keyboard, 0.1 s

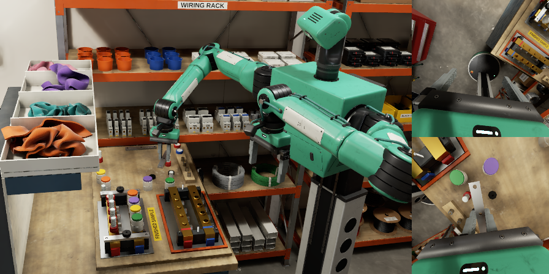R -115 919 1726, -1 100 -1, -99 -1 14, 21. L 207 644 1172, 0 100 0, -56 0 83, 110. Base. Camera 1039, 3 43 90, 100 -6 0

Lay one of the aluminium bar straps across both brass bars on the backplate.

R> d8 r2 s22 e4 x21
